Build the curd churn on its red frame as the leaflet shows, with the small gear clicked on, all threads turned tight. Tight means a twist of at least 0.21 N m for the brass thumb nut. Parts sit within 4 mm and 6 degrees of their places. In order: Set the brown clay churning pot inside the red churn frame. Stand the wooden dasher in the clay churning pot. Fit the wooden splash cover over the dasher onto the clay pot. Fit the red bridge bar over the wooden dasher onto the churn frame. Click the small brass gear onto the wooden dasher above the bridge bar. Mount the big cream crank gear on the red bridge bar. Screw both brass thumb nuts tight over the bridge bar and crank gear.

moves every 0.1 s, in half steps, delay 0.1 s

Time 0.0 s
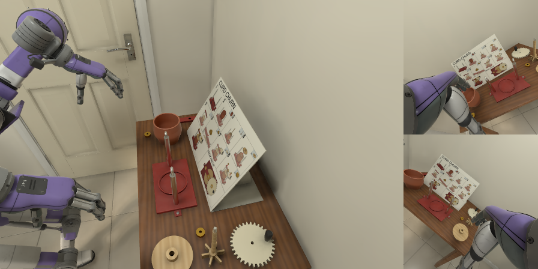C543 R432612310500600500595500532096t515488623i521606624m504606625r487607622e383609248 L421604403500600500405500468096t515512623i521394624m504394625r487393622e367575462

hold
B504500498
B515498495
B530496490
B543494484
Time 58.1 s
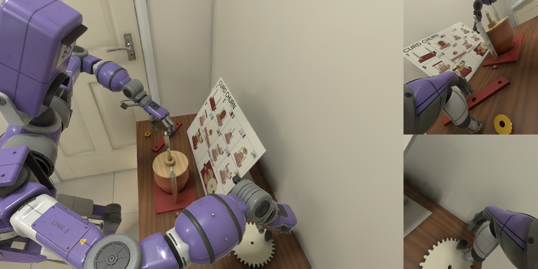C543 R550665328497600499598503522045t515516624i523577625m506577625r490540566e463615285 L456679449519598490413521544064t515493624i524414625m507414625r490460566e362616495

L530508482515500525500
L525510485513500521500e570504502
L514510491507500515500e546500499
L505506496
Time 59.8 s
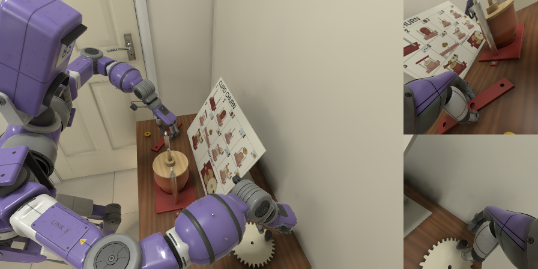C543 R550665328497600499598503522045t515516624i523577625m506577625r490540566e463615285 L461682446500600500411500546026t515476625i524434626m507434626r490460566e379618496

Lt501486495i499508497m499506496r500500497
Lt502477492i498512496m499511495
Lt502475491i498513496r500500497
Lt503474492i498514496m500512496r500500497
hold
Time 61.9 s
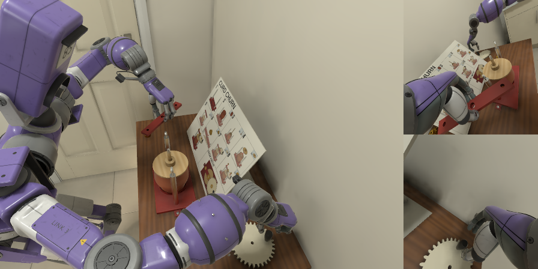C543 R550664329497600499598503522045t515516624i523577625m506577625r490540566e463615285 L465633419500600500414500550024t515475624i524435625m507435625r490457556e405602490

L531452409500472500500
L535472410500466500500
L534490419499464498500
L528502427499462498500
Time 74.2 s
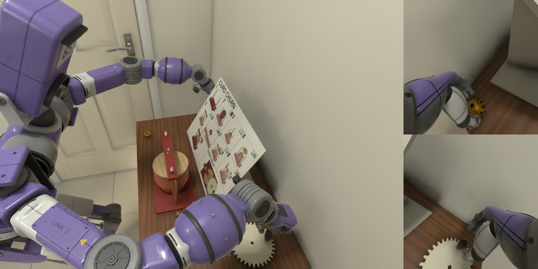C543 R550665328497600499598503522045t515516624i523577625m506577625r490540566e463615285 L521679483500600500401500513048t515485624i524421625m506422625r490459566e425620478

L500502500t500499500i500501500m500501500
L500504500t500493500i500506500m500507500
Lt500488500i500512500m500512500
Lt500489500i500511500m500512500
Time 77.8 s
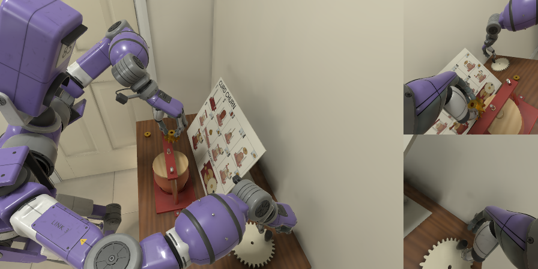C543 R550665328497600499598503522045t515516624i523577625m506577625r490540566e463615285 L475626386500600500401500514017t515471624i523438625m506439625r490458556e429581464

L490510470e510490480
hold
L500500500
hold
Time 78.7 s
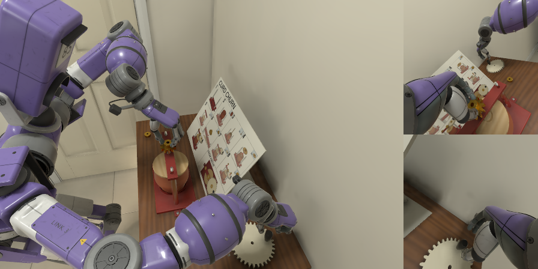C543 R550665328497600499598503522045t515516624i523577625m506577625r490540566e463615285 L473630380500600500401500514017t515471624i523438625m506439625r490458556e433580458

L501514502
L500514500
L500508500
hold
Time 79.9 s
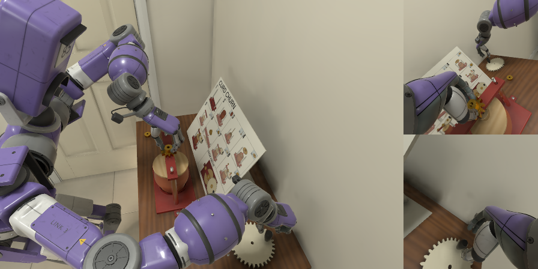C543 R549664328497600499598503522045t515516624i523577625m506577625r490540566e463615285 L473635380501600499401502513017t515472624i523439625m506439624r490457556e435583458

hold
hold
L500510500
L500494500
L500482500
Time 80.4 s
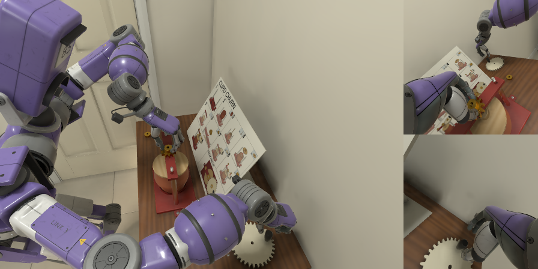C543 R550665328497600499598503522045t515516624i523577625m506577625r490540566e463615285 L473635380500600499401500513017t515471624i523438625m506439625r490457556e435583458

L500474500e491482499
L500478500
L500490500
hold
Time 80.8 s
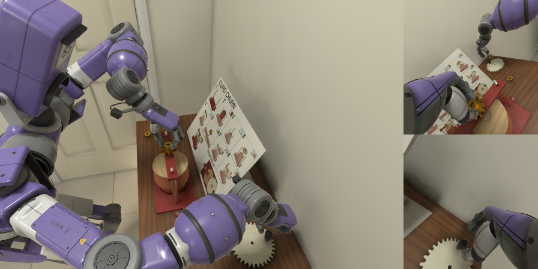C543 R550664328497600499598503522045t515516624i523577625m506577625r490540566e463615285 L473631380500600500401500513017t515471624i523438625m506439625r490457556e433580458

hold
L498508501
L498516501
L500520500
L502518499
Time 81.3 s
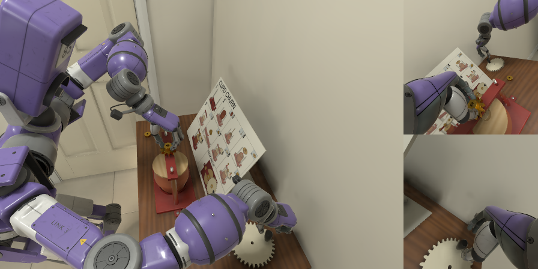C543 R550665328497600499598503522045t515516624i523577625m506577625r490540566e463615285 L473634380500600500401500513017t515471624i523438625m506439625r490457556e434582458

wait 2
L500506500
hold
Lt501485496i499506498m500507497
L500504500t500495499i500502499m500503499
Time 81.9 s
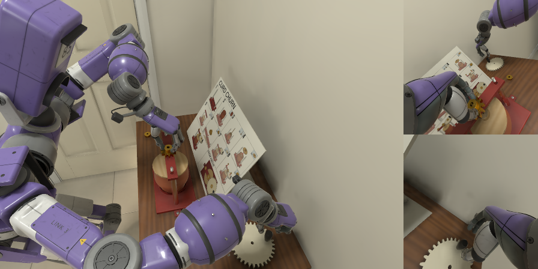C543 R550664328497600499598503522045t515516624i523577625m506577625r490540566e463615285 L473635380501600499401501513018t515471624i523438625m506439625r490457556e434582458

L500502500t500501500i500499500m500499500
Lt500501500i500498500
Lt500501500i500498500m500498500
Lt500502500i500497500m500497500
Lt500505500i500494500m500492500r500501502
Lt500508500i500492501m500490500r500501505
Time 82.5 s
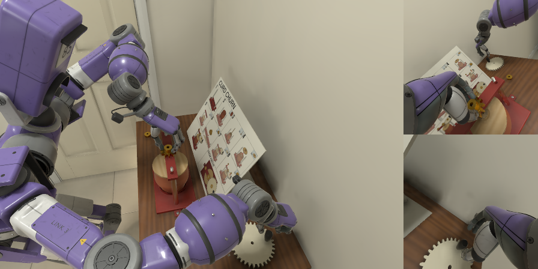C543 R550665328497600499598503522045t515516624i523577625m506577625r490540566e463615285 L473635380500600500401500513026t515475624i523434625m506434625r490457556e434582458

Lt500505500r500503507
Li500496500r500502507
L500498500
L501486502t500505500i500493500m500494500r500500503
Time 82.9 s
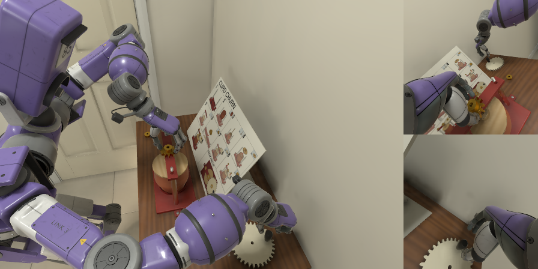C543 R550665328497600499598503522045t515516624i523577625m506577625r490540566e463615285 L473635380500600500401500513038t514480624i523427625m506426625r490460564e434582458

L503472508500502500500t501511500i500488500m500489500
L499472528500510500500t501515500i500485500m500486500
L494478551500520500500m500490500
L474480566500528500500t500506500e442516577
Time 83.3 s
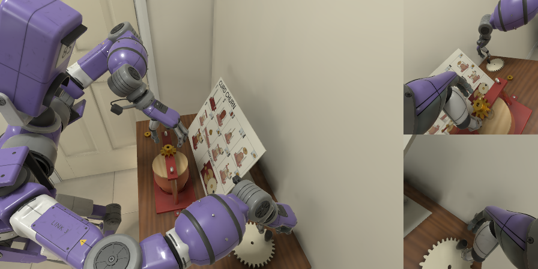C543 R550665328497600499598503522045t515516624i523577625m506577625r490540566e463615285 L473630384500600500402500518063t515492624i524414625m506414625r490460566e432582461

L455476572500532500500e426518582
L443478570500536500500e419526580
L443484568501536502500
L448498566501536502500
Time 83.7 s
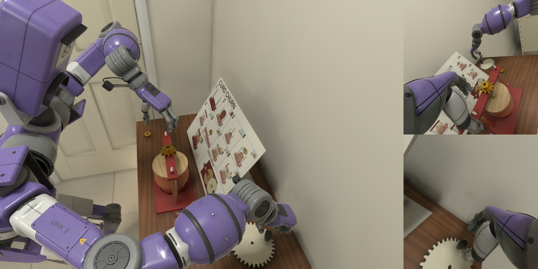C543 R550664328497600499598503522045t515516624i523577625m506577625r490540566e463615285 L462625400501600500410501544070t515496624i523411625m506411625r490460566e413588482

L457512565501534502500
L464530567501536502500
L472546567501534502500
L476562567501532502500
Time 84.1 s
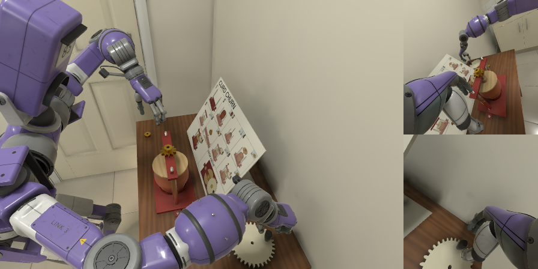C543 R550665328497600499598503522045t515516624i523577625m506577625r490540566e463615285 L454631415500600500425501566070t515496624i523411625m506411625r490460566e396600492

L478572567500528500500
L476576567500524500500
L474578566501518502500
L472578562501512502500
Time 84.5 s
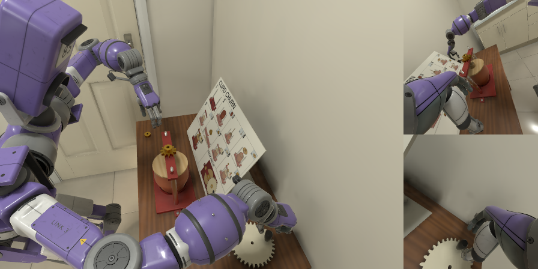C543 R550665328497600499598503522045t515516624i523577625m506577625r490540566e463615285 L449647429500600499437501578070t515496624i523411625m506411625r490460566e379610496

L471578563502506499500
L467576560502498499500
L464574556502492499500
L469560546500490500500
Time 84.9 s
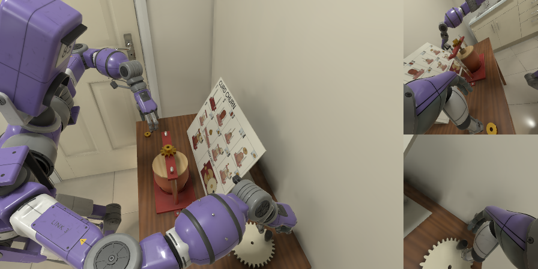C543 R550665328497600499598503522045t515516624i523577625m506577625r490540566e463615285 L443662440500600500438500578070t515496624i523411625m506411625r490460566e367614496

L477542533500488500500e457506491
L489524516e478506497
Le494504500
hold
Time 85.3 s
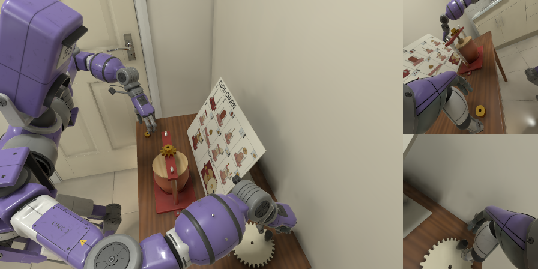C543 R550664328497600499598503522045t515516624i523577625m506577625r490540566e463615285 L439670446500600500433501574070t515496624i523411625m506411625r490460566e357615494

hold
R499522498t500505500i500495500m500495500
R497544499t500511500i500490500m500489500
R499554498t500512500i500488500m500488500e498516501 L500500500
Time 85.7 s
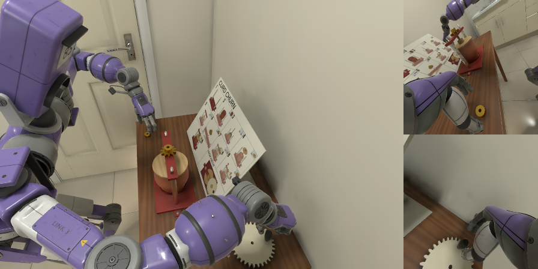C543 R549668328497600499598503522040t515519624i523574625m506574625r490540566e463616285 L439670446500600500433500574070t515496624i523411625m506411625r490460566e357615494

R500548500t500511500i500488500m500488500
R500538500t500510500i500490500m500495500
R498528501t500503500i500495500m500494500
R500514500i500499499m500497499
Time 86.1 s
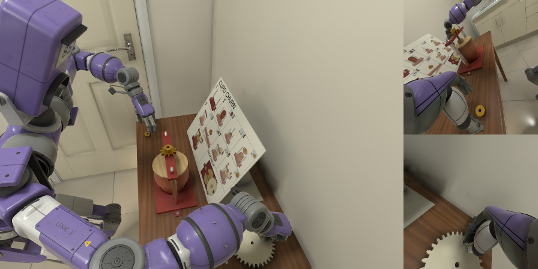C543 R549677328497600499598503522016t515530625i524561626m506562626r490540566e463620285 L439670446500600500433500574070t515496624i523411625m506411625r490460566e357614494

Rt501509496i499496498m500494497r500500498
Rt502514495i499495497m499493496r500500497
Ri499495498
Rt501513496i499494499r500500497
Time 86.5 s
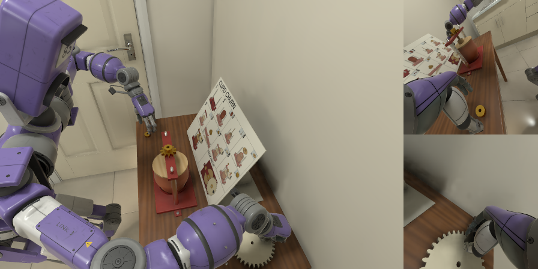C543 R549678328497600499598503522013t515532624i523559624m506560625r490540564e463621285 L439670446500600500433500574070t515496624i523411625m506411625r490460566e357614494

Rm500493498r500500497
hold
Rr500500497
R500500500501500502500
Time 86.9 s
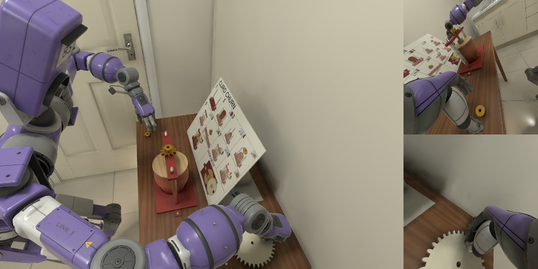C543 R549678328497600499598503522013t515532624i523559625m506560625r490540561e463621285 L439670446500600500433500574070t515496624i523411625m506411625r490460566e357614494

hold
Rr500501498
R498496501
R498478501
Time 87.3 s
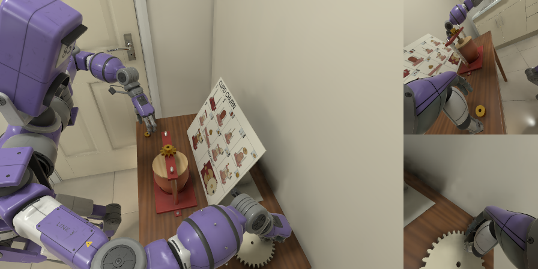C543 R549678328496600499598504522013t515532624i523559625m506560625r490541558e463621286 L439670446500600500433500574070t515496624i523411625m506411625r490460566e357614494

R494454502r500501499
R479434507t501515496
R463422510r500501499
R451420512t501517495i499494498m500492497r500501499e478462467
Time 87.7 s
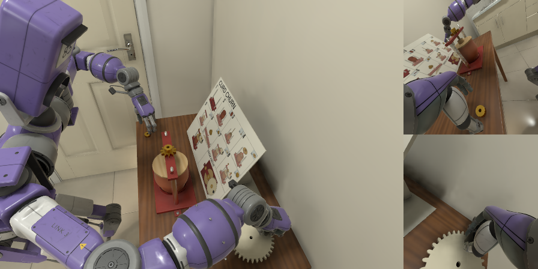C543 R545666329497600499598503522013t515531624i523558625m506560625r490542556e461616282 L439670446500600500433500574070t515496624i523411625m506411625r490460566e357614494

R444426515t501519493i499493497m500491496e476464468
R440430516501502502500t501520493i499492497e478468472
R439428521501504502500
R440428522501508502500
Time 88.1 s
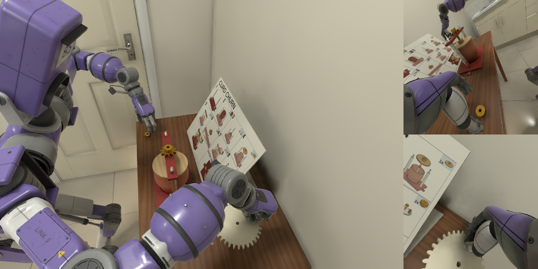C543 R534652332497600500598503521012t515532624i524558625m507560625r490543556e457610277 L439670446500600500433500574070t515496624i523411625m506411625r490460566e357614494

R441426524501510502500
R443428526499512503500
R443430526499514503500
R440430529501516502500
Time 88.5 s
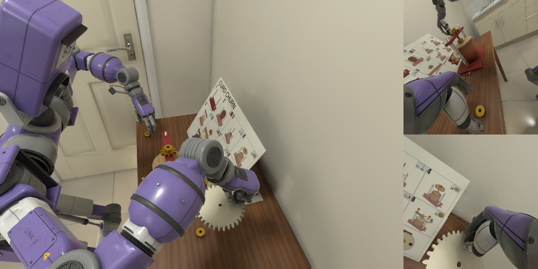C543 R520635338497600500599503512012t515532624i524558625m507560625r490543556e455603275 L439670446500600500433500574070t515496624i523411625m506411625r490460566e357614494

R437432532501520502500e503458516
R436438536499524503500e505452521
R433446540499526503500e510456530
R430460543501530502500
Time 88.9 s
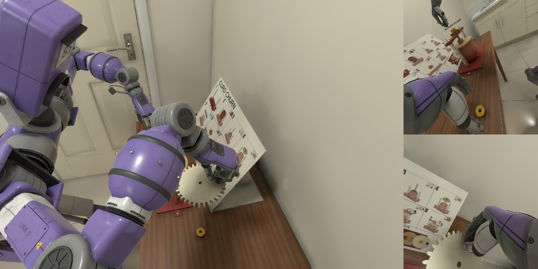C543 R507622345497600500600503495012t514532624i524558625m507560625r490543556e456595279 L439670446500600500433500574070t515496624i523411625m506411625r490460566e357614494

R430476543501534502500
R436496541499534503500
R444516534499530503500
R458524525501524502500e510482530
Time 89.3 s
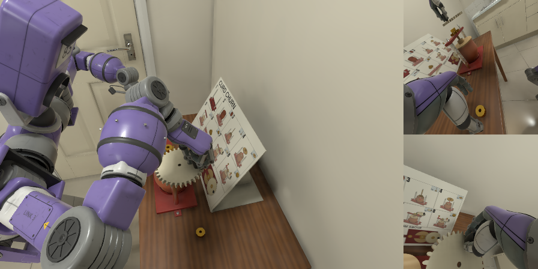C543 R494620352497600501597503475012t514532624i524558625m507560625r490543556e458590285 L439670446500600500433500574070t515496624i523411625m506411625r490460566e357614494

R472526516501516502500e502480518
R486516509e497484505
hold
hold
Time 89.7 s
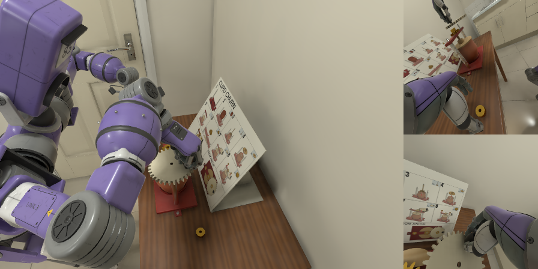C543 R489625355497600502594504465012t514532624i524558625m507560625r490543556e459587289 L439670446500600500433500574070t515496624i523411625m506411625r490460566e357614494

hold
R500506500498506507500
R502516499498510513500
R502520499499508511500
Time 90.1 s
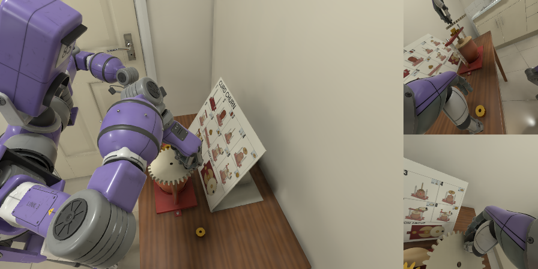C543 R489626355492600501592508462012t514532624i524558625m507560625r490543556e460587290 L439670446500600500433500574070t515496624i523411625m506411625r490460566e357614494

R500520500
R498524501
R500526500
R499524498
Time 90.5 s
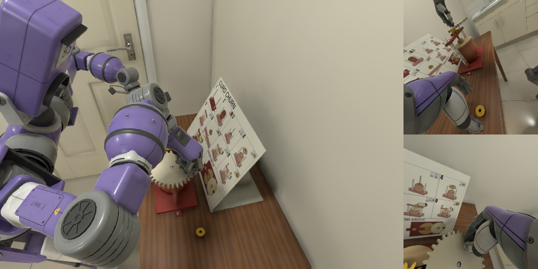C543 R489631355491600501591509461012t514532624i524558625m507560625r490543556e461589290 L439670446500600500433500574070t515496624i523411625m506411625r490460566e357614494

R497518499
R497510499500506500500t503520493e498494501
R497502497500512500500e497486503
R496498495500516500500e495480504
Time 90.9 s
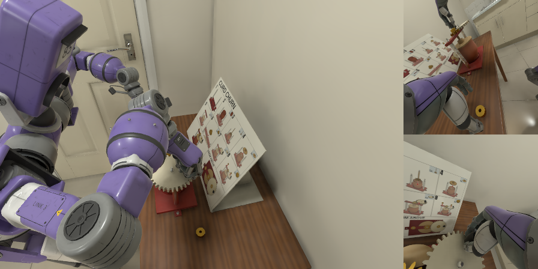C543 R489634355491600502590509458012t515532624i524558625m507560625r490543556e461590290 L439670446500600500433500574070t515496624i523411625m506411625r490460566e357614494

R497498492500518500500
R497498492500520500500
R496498493500520500500
R495498491500522500500
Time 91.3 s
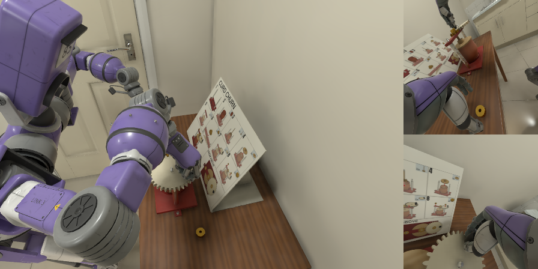C543 R488634353492600503583509445012t515532624i524558625m507560625r490543556e461587291 L439670446500600500433500574070t515496624i523411625m506411625r490460566e357614494

R496498493500520500500e500492506
R498498494500512500500e499494503
R499498498501504502500
hold
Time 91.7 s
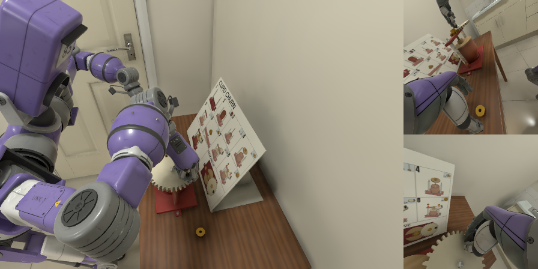C543 R487634352492600504577509437012t515532624i524558625m507560625r490543556e461586292 L439670446500600500433500574070t515496624i523411625m506411625r490460566e357614494

hold
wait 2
R499500498
hold
hold
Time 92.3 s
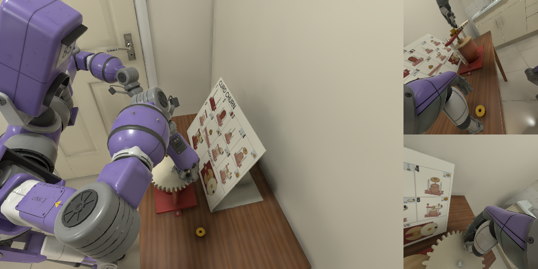C543 R487634352492600504577509437012t515532624i524558625m507560625r490543556e461587292 L439670446500600500433500574070t515496624i523411625m506411625r490460566e357614494

hold
R500500500t501510497i499497499m499495498
Rt500499500i500499500m500499500
Ri500501500m500501500
Rt500499500i500502500m500502500
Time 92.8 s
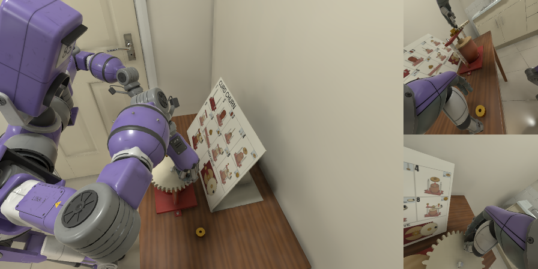C543 R487634352492600504577509437014t515530624i524558625m506560625r490543556e461587292 L439670446500600500433500574070t515496624i523411625m506411625r490460566e357614494

Rt500499500i500503500m500502500
Rt500498500i500503500m500503500
Rt500492500i500509500m500508500r500499504
Rt500494500r500497506
Ri500507500r500497507
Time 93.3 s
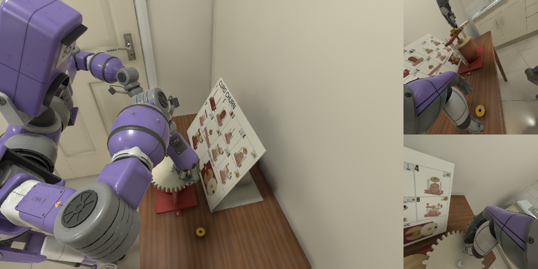C543 R487634352491600504577509437026t515525624i524566625m507567625r490542558e461587292 L439670446500600500433500574070t515496624i523411625m506411625r490460566e357614494

Rm500502500r500499505
Rr500500504
hold
Rt501501500r500500502
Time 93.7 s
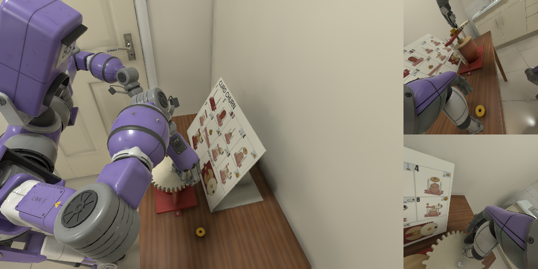C543 R487634352491600504577509437032t514523624i524570625m507570625r490540565e461587292 L439670446500600500433500574070t515496624i523411625m506411625r490460566e357614494

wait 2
L503494501
L510472505501498502500
L522434509501496502500
L529390509501496502500
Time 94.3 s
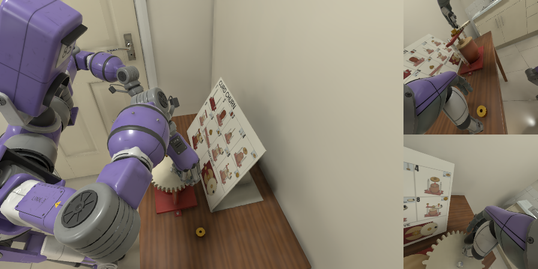C543 R487634352491600504577509437032t515524624i524570625m507570625r490540566e461587292 L440666447500600500433500574070t515496624i523411625m506411625r490460566e359614495

L521354506
L504334499
L483344493500502500500
L471374491
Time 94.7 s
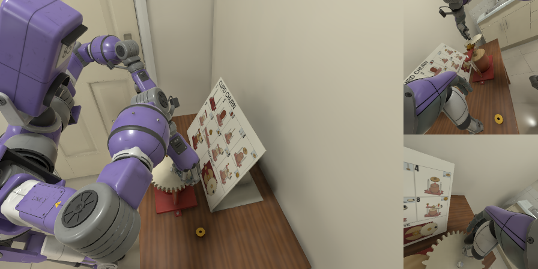C543 R487634352491600504577509437032t515524624i524570625m507570625r490540566e461587292 L443639448499600500432500573070t515496624i523411625m506411625r490460566e365612496

L475420494500502500500
L486462496
hold
hold
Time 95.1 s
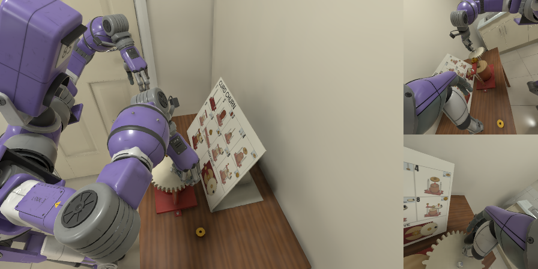C543 R487634352491600504577509437032t515524624i524570625m507570625r490540566e461587292 L439620446500600500432500574070t515496624i523411625m506411625r490460566e369609496

L500502500500502500500
L500500500
R500490500t500495500i500505500m500505500 L500512500
R500466500t500489500i500510500m500511500 L502540499
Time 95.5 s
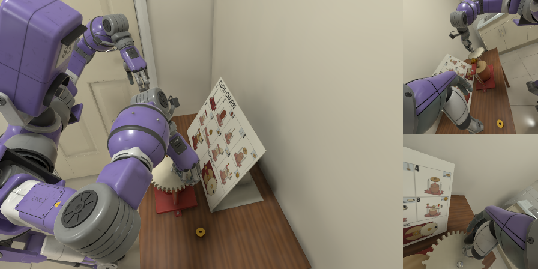C543 R487634352491600504577509437032t515523624i524570625m507570625r490540566e461586292 L439620446500600500433500574070t515496624i523411625m506411625r490460566e368609496

R499448498499498498500t500485500i500515500m500515500 L501570502
R499448496499492498500t500485500i500514500m500514500 L501594502500502500500
R498466488499476498500 L500606500500504500500
R498482475499450498500e471506446 L500614500e467514496
